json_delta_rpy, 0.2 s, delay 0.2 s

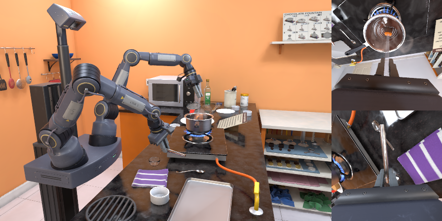R 476 34 975, 16 39 -91, -35 -84 -42, 12. L 574 389 1175, 44 -17 -88, 36 93 0, 11. Base. Camera 814 -1003 1430, -30 92 -24, 95 30 -1

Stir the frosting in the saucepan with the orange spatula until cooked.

{"right": {"grip": 0.00}, "left": {"position": {"x": 9.1, "y": -3.4, "z": -0.2}, "grip": 0.00}}
